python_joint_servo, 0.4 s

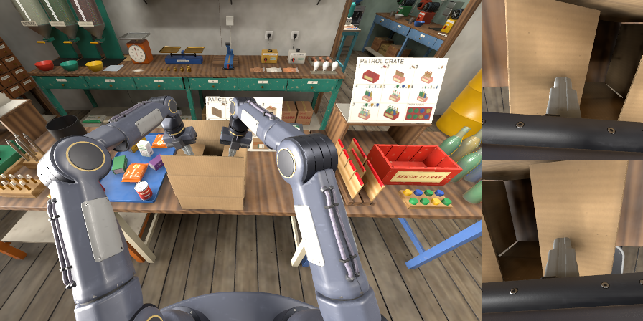R joints -28 62 -13 46 3 73 21, 621 40 1055, 4 21 -98, -2 -98 -21, 0. L joints 10 49 22 56 -25 76 9, 625 203 1054, 4 -22 -98, -2 -98 22, 0. Torso joints 578. Base. Head 0 45. Camera 55 1 1594, 71 0 -71, 0 -100 0
right.servo_j([-0.482, 1.083, -0.224, 0.794, 0.057, 1.282, 0.371])
right.gripper.move(0.000)
left.servo_j([0.169, 0.860, 0.380, 0.978, -0.433, 1.328, 0.156])
left.gripper.move(0.000)
torso.move(0.578)
base.move(0.000, 0.000, 0.000)
head.move(0.000, 0.785)

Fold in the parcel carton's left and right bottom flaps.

right.servo_j([-0.541, 1.180, -0.328, 0.755, -0.067, 1.336, 0.422])
left.servo_j([0.081, 0.883, 0.249, 1.045, -0.606, 1.263, 0.240])
